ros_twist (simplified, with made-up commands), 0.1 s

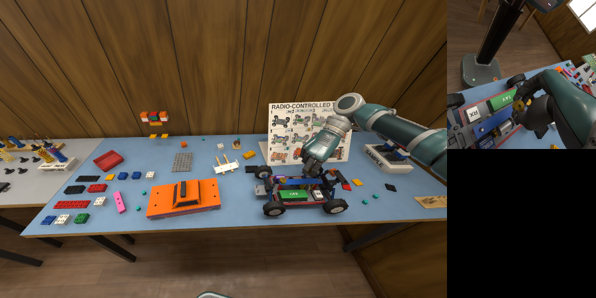R 520 -213 989, -3 3 -100, -77 63 5, 15, tips 15 28 124, 25 57 125, 5 60 125, -10 43 56, -22 42 51. Base. Camera 136 13 1392, 72 16 -67, 21 -98 0

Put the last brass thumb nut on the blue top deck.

twist: {linear: {x: 0.039, y: -0.098, z: -0.021}, angular: {x: -0.01, y: 0.00, z: 0.72}}
gripper: {position: 0.001}
thumb: {thumb_x: 0.000, thumb_y: 0.000, thumb_z: 0.000}
index: {index_x: 0.000, index_y: 0.000, index_z: 0.000}
middle: {middle_x: 0.000, middle_y: 0.000, middle_z: 0.000}
ring: {ring_x: 0.000, ring_y: 0.000, ring_z: 0.000}
little: {little_x: 0.000, little_y: 0.000, little_z: 0.000}
cmd_vel: {linear: {x: 0.000, y: 0.000}, angular: {z: 0.00}}
